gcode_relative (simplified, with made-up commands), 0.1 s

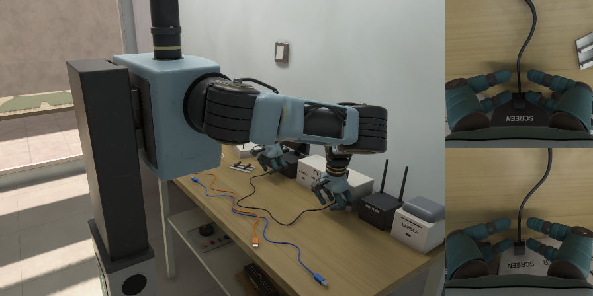R 534 -92 23, 9 7 -99, 0 100 7, 20, tips 19 -18 109, 19 18 110, -19 19 109, -19 -18 109. L 530 205 22, 8 -2 -100, 6 100 -2, 20, tips 19 18 109, 19 -18 109, -19 -18 109, -19 18 109. Base. Camera -225 -715 602, 46 80 -37, 86 -51 -2

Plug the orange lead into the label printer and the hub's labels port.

T1 G91 G1 X-3.9 Y0.6 Z5.1
T2 G91 G1 X-2.6 Y1.2 Z5.6 A0.0 B0.0 C0.0 S19.8
